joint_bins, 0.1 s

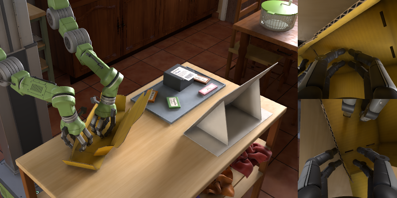R joints -9 1 52 44 47 -116 32, 551 -91 36, 3 15 -99, 96 27 7, 46, tips 18 -30 147, 18 32 146, -18 22 146, -18 -23 146. L joints -11 1 59 29 48 -104 -45, 544 34 17, 0 -28 -96, -4 96 -28, 6, tips 18 9 144, 18 -13 146, -18 -13 146, -18 9 144. Torso joints 754. Base. Camera 1498 -717 1068, -55 60 -59, 73 69 3

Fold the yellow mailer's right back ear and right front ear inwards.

128 128 128 128 128 128 128 119 128 123 128 128 133 128 128 132 128 128 123 128 128 128 128 128 128 128 128 18 128 128 128 128 128 128 128 128 128 128 128 128 128 128 128 128
